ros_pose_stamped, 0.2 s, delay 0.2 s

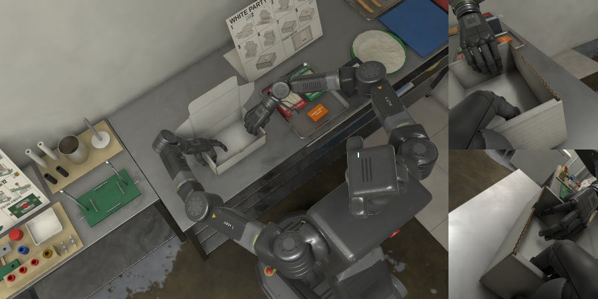R 491 -38 852, 0 8 -100, -1 100 8, 3, tips 16 38 124, 20 56 125, 5 56 126, -12 56 121, -27 57 109. L 495 188 848, -41 -7 -91, 6 99 -10, 42, tips 12 -31 125, 23 -52 123, 2 -123 121, -13 -121 115, -41 -107 100. Base. Camera -43 423 2261, 36 -20 -91, -58 -81 -5
right_pose: {position: {x: 0.4910, y: -0.0375, z: 0.8521}, orientation: {x: -0.006, y: 0.999, z: 0.038, w: 0.000}}
right_gripper: {position: 0.0033}
right_thumb: {thumb_x: 0.0159, thumb_y: 0.0375, thumb_z: 0.1239}
right_index: {index_x: 0.0204, index_y: 0.0558, index_z: 0.1249}
right_middle: {middle_x: 0.0051, middle_y: 0.0558, middle_z: 0.1257}
right_ring: {ring_x: -0.0119, ring_y: 0.0562, ring_z: 0.1213}
right_little: {little_x: -0.0270, little_y: 0.0565, little_z: 0.1088}
left_pose: {position: {x: 0.4945, y: 0.1877, z: 0.8480}, orientation: {x: -0.041, y: -0.977, z: 0.043, w: 0.206}}
left_gripper: {position: 0.0416}
left_thumb: {thumb_x: 0.0120, thumb_y: -0.0309, thumb_z: 0.1251}
left_index: {index_x: 0.0233, index_y: -0.0519, index_z: 0.1230}
left_middle: {middle_x: 0.0023, middle_y: -0.1229, middle_z: 0.1214}
left_ring: {ring_x: -0.0132, ring_y: -0.1205, ring_z: 0.1154}
left_little: {little_x: -0.0409, little_y: -0.1073, little_z: 0.1000}
base: {forward: 0.0000, left: 0.0000, turn_left: 0.000}

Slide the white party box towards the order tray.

right_pose: {position: {x: 0.4908, y: -0.0377, z: 0.8466}, orientation: {x: -0.006, y: 0.999, z: 0.034, w: 0.001}}
right_gripper: {position: 0.0000}
right_thumb: {thumb_x: 0.0193, thumb_y: 0.0689, thumb_z: 0.1074}
right_index: {index_x: 0.0197, index_y: 0.0397, index_z: 0.1179}
right_middle: {middle_x: 0.0051, middle_y: 0.0439, middle_z: 0.1198}
right_ring: {ring_x: -0.0115, ring_y: 0.0516, ring_z: 0.1195}
right_little: {little_x: -0.0269, little_y: 0.0548, little_z: 0.1083}
left_pose: {position: {x: 0.4918, y: 0.1895, z: 0.8348}, orientation: {x: -0.039, y: -0.976, z: 0.044, w: 0.209}}
left_gripper: {position: 0.0262}
left_thumb: {thumb_x: 0.0121, thumb_y: -0.0400, thumb_z: 0.1228}
left_index: {index_x: 0.0208, index_y: -0.0431, index_z: 0.1192}
left_middle: {middle_x: 0.0024, middle_y: -0.1231, middle_z: 0.1213}
left_ring: {ring_x: -0.0131, ring_y: -0.1205, ring_z: 0.1154}
left_little: {little_x: -0.0412, little_y: -0.1084, little_z: 0.0989}
base: {forward: -0.0001, left: 0.0001, turn_left: 0.000}
